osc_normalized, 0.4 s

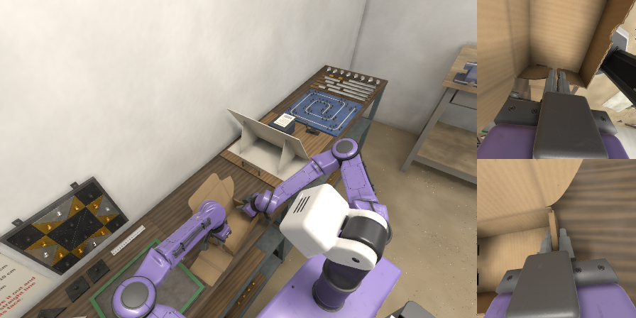R 528 -139 30, 67 17 -72, 25 -97 1, 15. L 452 36 64, 0 0 -100, -97 -26 0, 7. Base. Camera 27 213 976, 56 -41 -72, -66 -74 -9

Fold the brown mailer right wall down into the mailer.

[0.003, 0.001, 0.002, 0.005, 0.010, 0.002, 0.73, 0.002, -0.003, 0.001, 0.011, 0.004, 0.001, 0.85, 0.000, 0.000, 0.000]
